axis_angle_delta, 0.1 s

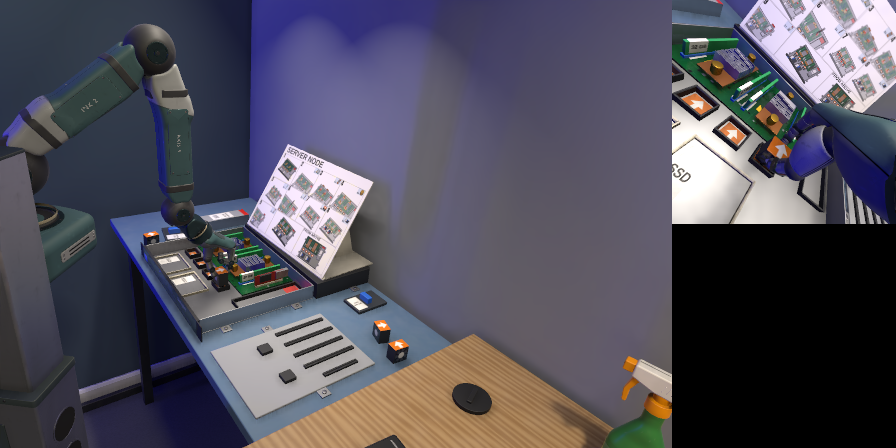R 352 -297 903, 0 0 -100, 67 -74 0, 11, tips 16 29 124, 15 66 125, 7 45 63. Base. Camera -711 -636 1548, 92 3 -40, 8 -99 9

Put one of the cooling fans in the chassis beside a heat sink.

position: -0.1 0.0 -0.6; rotation: 0.70 -0.58 0.43 0.1; gripper: 0.0; thumb: 0.2 2.3 -0.8; index: 0.4 -2.3 -0.8; middle: 0.0 0.0 0.0
base: 0.0 0.0 0.0
